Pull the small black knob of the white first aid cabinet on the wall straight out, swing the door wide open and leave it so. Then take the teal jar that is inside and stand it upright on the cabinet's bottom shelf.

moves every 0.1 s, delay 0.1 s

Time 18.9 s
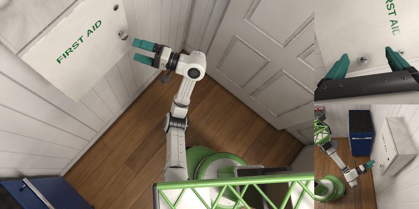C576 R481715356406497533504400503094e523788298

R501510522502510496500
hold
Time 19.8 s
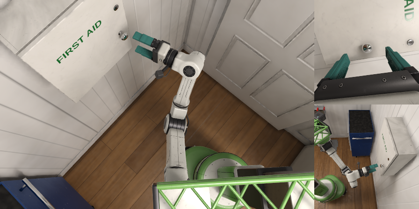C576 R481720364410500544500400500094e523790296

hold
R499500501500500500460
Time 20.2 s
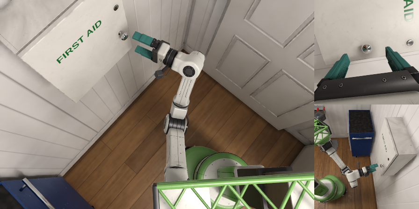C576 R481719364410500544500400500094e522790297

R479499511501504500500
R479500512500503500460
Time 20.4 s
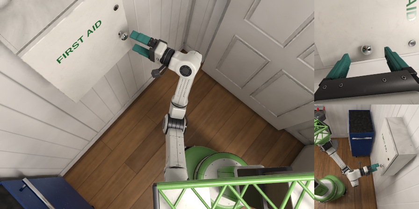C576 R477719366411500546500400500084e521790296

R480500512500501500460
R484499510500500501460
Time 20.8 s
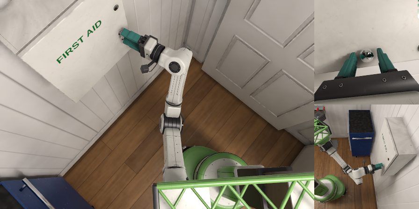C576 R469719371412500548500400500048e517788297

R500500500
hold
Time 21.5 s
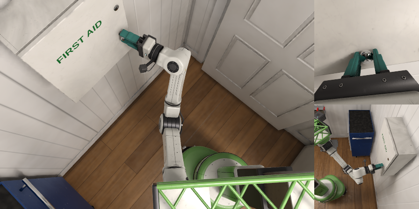C576 R469719371413500549500400500033e517789297

R517499478
R523499469e508509493
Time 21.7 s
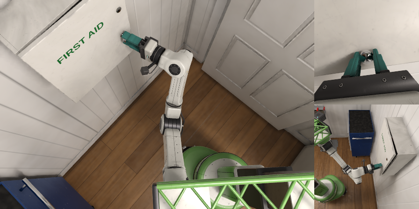C576 R471719368413500549500400500034e518790296

R526499461500497500500
R526499455500496500500
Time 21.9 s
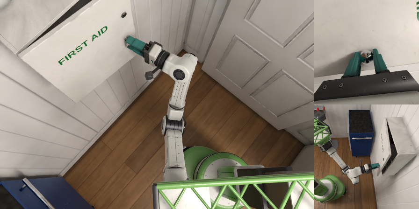C576 R476719362413500549500400500033e520792295

R523499453500496500500
R520499452500496501500
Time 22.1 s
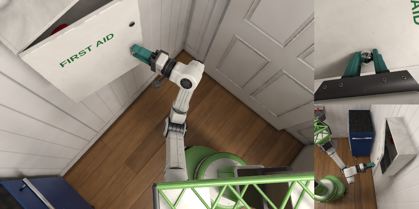C576 R481719353412500548500400500033e523795293

R516499450500496501500
R513499449500495500500
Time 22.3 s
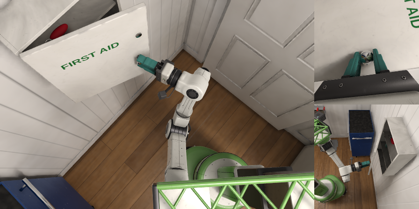C576 R486719343411500546500400500033e526797290

R509499448500495500500e505506494
R506499447500495501500
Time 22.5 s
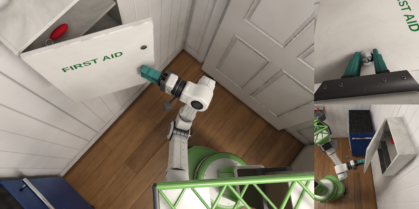C576 R489719332410500544500400500033e528799289

R502499447500494500500
R498498449500494500500
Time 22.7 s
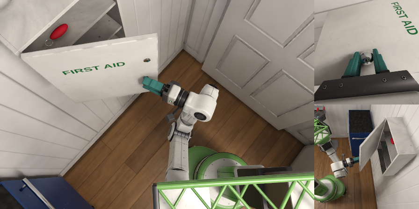C576 R490719321409500542500400500034e529800287

R496498452500494501500
R495498460500494500500e507501500
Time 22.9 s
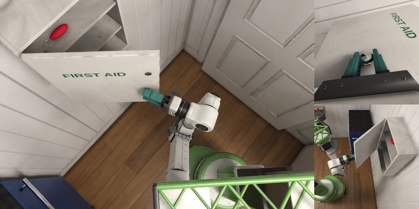C576 R490719310408500539500400500034e530801287

R495498472e511500499
R497499485500497501500e508500498
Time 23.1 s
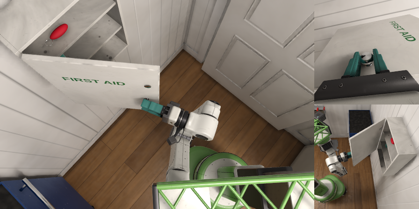C576 R489719301407500536500400500033e531801286

Re503500499
hold
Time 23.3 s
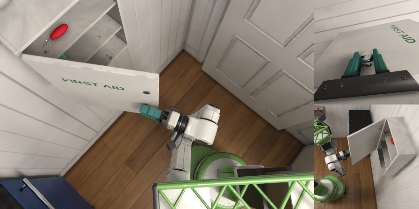C576 R488719298406500535500400500034e533801286

hold
R501498499500499500540
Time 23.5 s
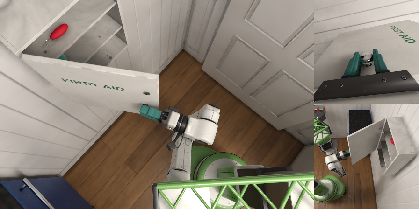C576 R488719298406500534500400500033e533801286

R501498498500499500540
R501498498500499501540
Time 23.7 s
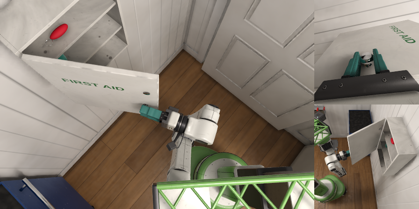C576 R488719297406500534500400500033e533801286

R501499499500499500540
hold
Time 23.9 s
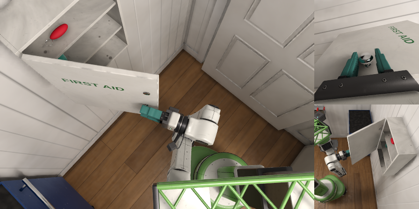C576 R488719297406499534501400500047e533801286

R502500499
R512499496500499500500
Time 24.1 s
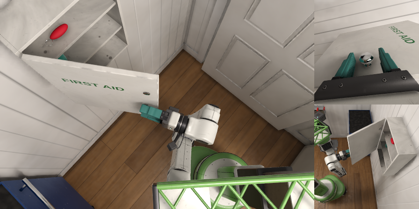C576 R488719297406500533500400500065e533801286

R525499494500498500500
R536499493500497500500e524498494
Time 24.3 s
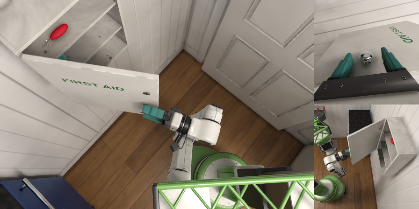C576 R492719296405500532500400500074e535800286

R542498496500496501500e530499491
R538498511500495501500e523498494
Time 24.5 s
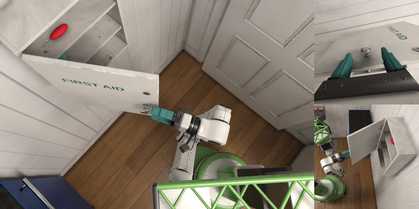C576 R500719295405500530500400499074e539800285

R528498526500494501500e517497496
R509498534500494501500e506496501
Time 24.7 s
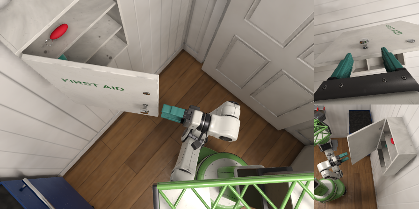C576 R508718298404499526501400499074e545800284

R493497534500495501500e494496506
R478496522500495501500
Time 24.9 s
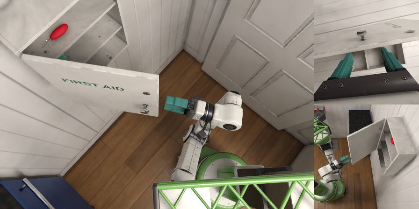C576 R509718306402498522502400500074e547799284

R472495506500495501500
R477496489500495501500
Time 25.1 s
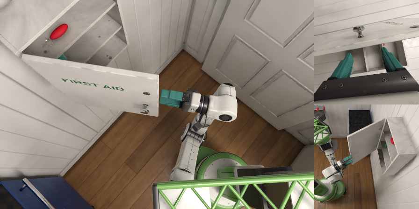C576 R503717309402498518503400500074e544798286

R486497478500494502500
R490497471500492502500
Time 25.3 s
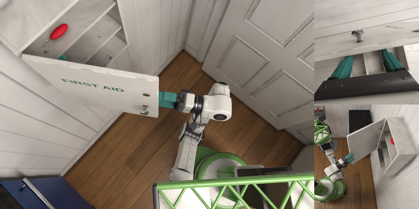C576 R499716306401497514503400500074e541798286

R489497468500490501500
R486497463500487501500
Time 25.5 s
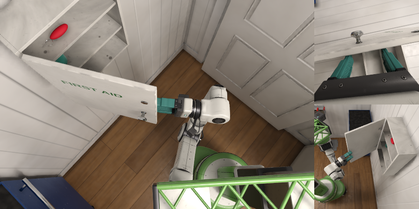C576 R497716300400495507505400500074e540799286

R482496458500485502500
R479495456500484502500
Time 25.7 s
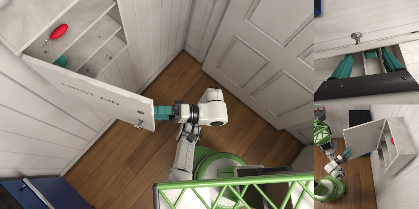C576 R494715291400495498505400501074e538799286

R478495457500484502500
R476495458500485502500
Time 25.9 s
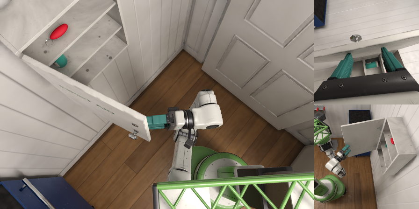C576 R489714282401493486507400501074e535799287

R475496459500485502500
R474496461500485502500
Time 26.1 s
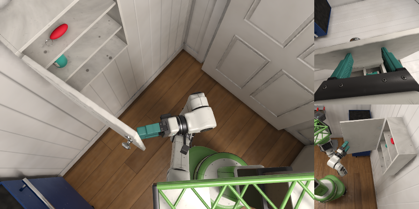C576 R484713273403492475508400502074e530800287

R473496464500485502500
R476497471500488501500
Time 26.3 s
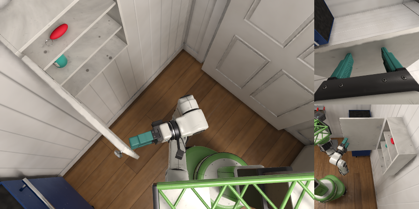C576 R478712265407491465509400503074e525800288

R482497481499492501500
R492498502494498501500
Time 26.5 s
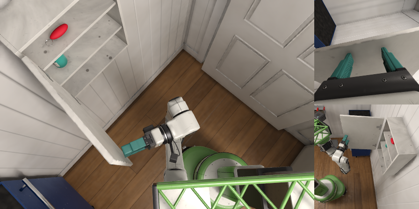C576 R473712259410490457509400504074e520800288

R500500523489504501500
R502500540484509501500
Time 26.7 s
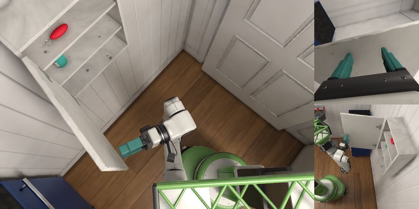C576 R472711261410487458510401510074e518801287

R498499550479512501500
R492499554476513500500
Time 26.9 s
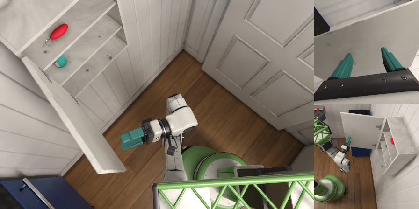C576 R472711270408481467512403522074e519804284

R487499553476512500500
R481498551476512501500e501505494
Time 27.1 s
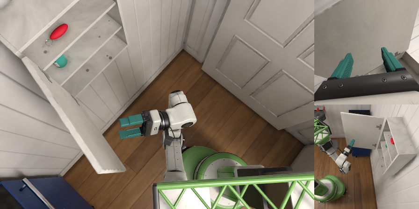C576 R470711282405477479514409538074e520806282

R476498549476513501500
R473498547476513501500
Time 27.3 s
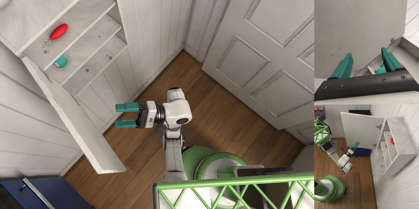C576 R465711292404473492519417552074e520807280

R470498544475513501500
R469498540475513501500
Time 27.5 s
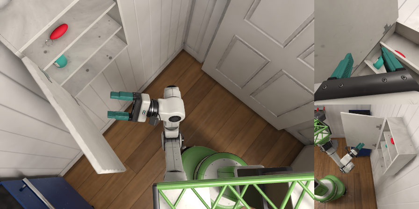C576 R459710302404473505524427564074e519807280

R468497537475512502500
R468497534476512502500
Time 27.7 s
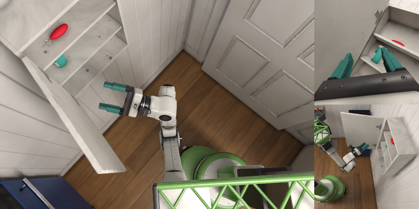C576 R452710310405475519531440574074e517806282

R468499530476512502500
R470499527475512501500
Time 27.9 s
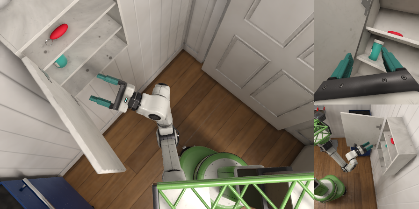C576 R445710318408478531538455581074e514804284

R472499524475512501500
R476499520476513502500
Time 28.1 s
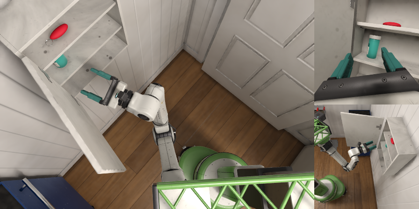C576 R439710323411484542545470584074e510801286

R479500516477512503500
R484499512481509502500
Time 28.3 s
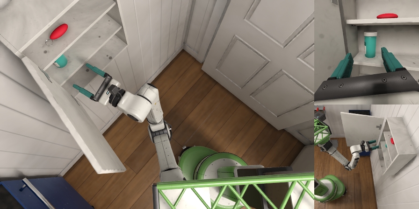C576 R434710327415491552553486584074e504797289

R490499508487506501500
R496499503493504500500
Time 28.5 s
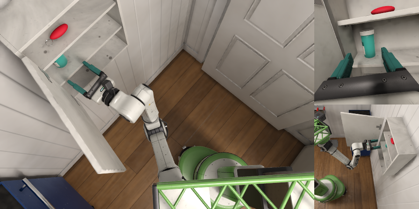C576 R431710330418497558558497581074e500793291

R498500500
hold
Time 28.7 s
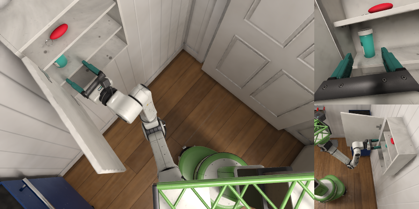C576 R430710330420499560560500580074e498791292

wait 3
R501500500
hold
R501500501
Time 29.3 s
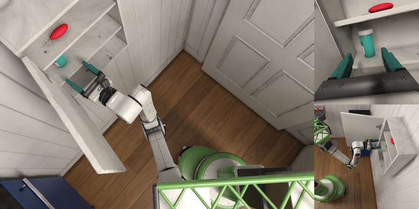C576 R430710330420500560560500580074e498791292

hold
hold
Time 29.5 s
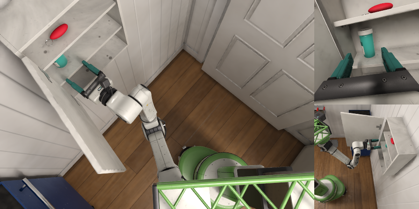C576 R430710330420499560560500580074e498791292

hold
R491500507
R481501516500499500500
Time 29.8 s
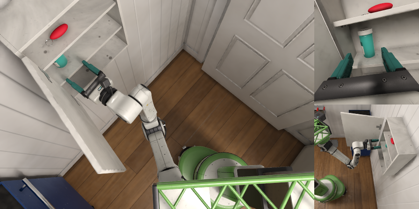C576 R430710330420499560560500580074e498791292

R472500522
R469500524
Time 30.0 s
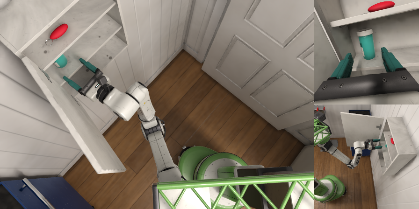C576 R426710334420500559559500580074e496790292

R468500524
R470500522
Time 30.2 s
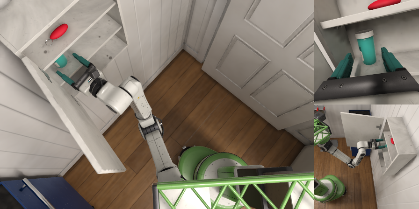C576 R419710339419500559559500581074e494789292

R476500518
R482500514
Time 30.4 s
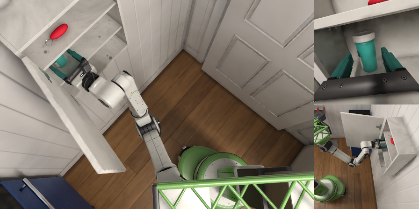C576 R413710344419500559559500581074e491786293

R490499507
hold
